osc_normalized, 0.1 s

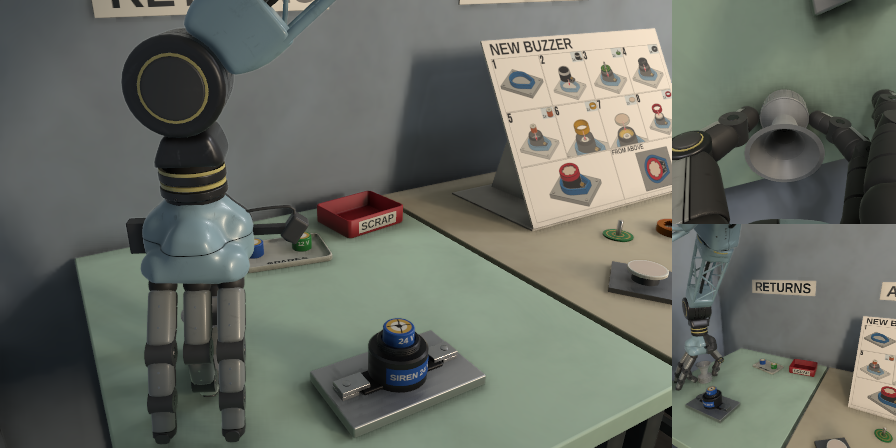R 577 125 26, 0 1 -100, -94 35 0, 56, tips 0 -41 175, 30 102 174, 0 39 178, -30 98 175. Camera 90 199 374, 84 -37 -39, -41 -91 -2

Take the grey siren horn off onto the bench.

[0.001, 0.000, 0.067, 0.000, 0.000, 0.000, 0.06, 0.000, 0.013, 0.000, 0.000, 0.012, -0.009, 0.000, -0.011, 0.000, 0.000, 0.016, -0.013]
